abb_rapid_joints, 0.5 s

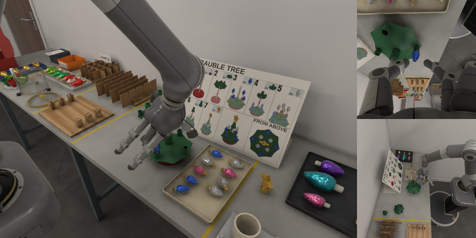R joints -16 27 -39 123 30 67 106, 478 -24 124, 0 40 -92, -100 0 0, 36, tips 0 -31 176, 30 125 157, 0 29 178, -30 125 157. Torso joints 744. Base. Camera 128 -452 571, 60 57 -56, 68 -73 -2
MoveAbsJ [-16.2,26.8,-39.2,123.0,29.8,66.9,105.8], vmax, fine, tool0;
g_MoveTo 36.3;
Set_thumb [0.0,-30.7,176.1];
Set_index [30.3,124.6,157.2];
Set_middle [0.0,28.9,178.5];
Set_ring [-30.3,124.5,157.1];
Set_torso [744.2];
Set_base [0.0,0.0,0.0];

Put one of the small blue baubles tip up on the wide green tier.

MoveAbsJ [-16.0,28.0,-38.4,123.3,31.6,65.7,105.0], vmax, fine, tool0;
g_MoveTo 27.8;
Set_thumb [0.0,-26.7,175.1];
Set_index [30.3,122.6,158.2];
Set_middle [0.0,21.9,176.5];
Set_ring [-30.3,121.5,159.1];
Set_base [0.1,0.0,0.0];
